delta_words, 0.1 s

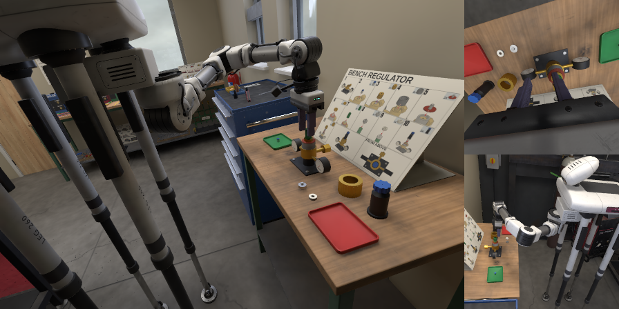R 187 276 630, 0 100 0, -21 0 98, 41. Base. Camera 1282, -8 46 89, 99 17 0

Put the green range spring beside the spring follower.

R right 15 up 11 away 30 tipaway 0 B500500500
